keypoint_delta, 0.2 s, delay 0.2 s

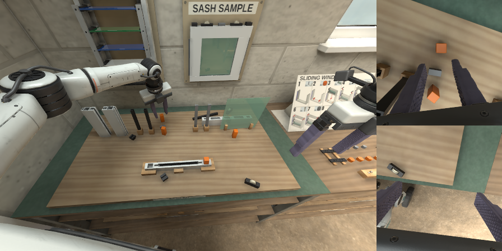R 389 339 227, 0 100 0, 100 0 7, 128. L -143 456 532, -3 98 20, 86 -7 50, 45. Base. Head 10 46. Camera 569, 0 72 70, 100 0 0

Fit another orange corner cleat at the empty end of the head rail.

R500500500 L509499468479507486534502435 B500500500 E499500
